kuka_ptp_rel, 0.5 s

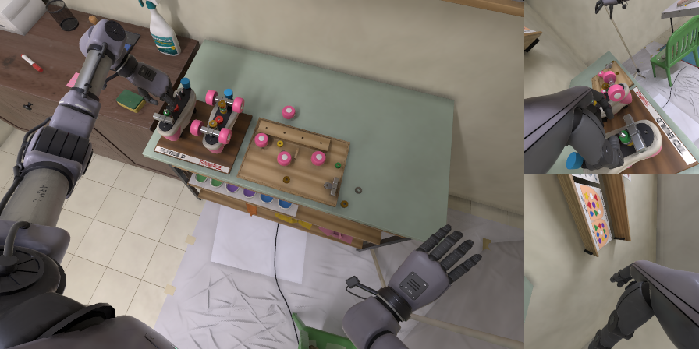R joints -26 0 136 123 21 -151, 444 -255 299, 75 -49 -44, 58 16 80, 96, tips 15 -12 123, 26 105 124, 5 106 125, -16 106 122, -40 102 103. L joints 28 48 58 78 -97 -90, 455 561 187, 0 0 -100, -33 95 0, 16, tips 16 -25 108, 23 -68 109, 5 -44 74, -11 -40 66, -27 -38 59. Torso joints 602. Base. Head 33 69. Camera 207 30 869, 30 20 -93, 54 -84 0

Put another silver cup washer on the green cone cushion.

R: PTP_REL {A1 0.10, A2 0.20, A3 -0.01, A4 0.05, A5 0.15, A6 0.06}
L: PTP_REL {A1 0.04, A2 -0.08, A3 0.02, A4 -0.04, A5 0.02, A6 0.04}
L: GRIP(16.6)
SET_base({forward 22.0, left -43.8, turn_left 0.00})
